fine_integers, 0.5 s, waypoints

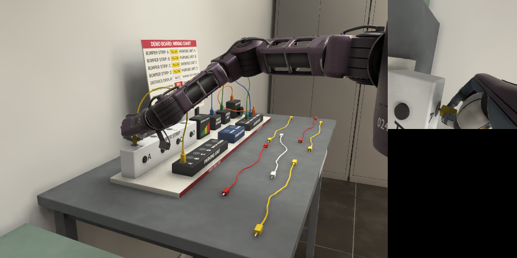R 583 -452 122, 3 -80 -60, 100 0 5, 0, tips 13 31 104, 13 50 105, 6 38 53, -8 36 47, -18 35 43. Base. Camera 470 471 396, -6 -96 -26, -100 7 -1
58337,-45231,12230,16756,16265,-7878,24,1270,3097,10353,1309,4991,10536,563,3771,5311,-818,3605,4730,-1848,3523,4313,0,0,0

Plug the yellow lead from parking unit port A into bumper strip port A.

58076,-45360,10636,16776,16331,-7953,0,1766,5927,8884,1949,1832,8725,559,3722,5384,-832,3529,4711,-1824,3520,4329,-6,-18,-5
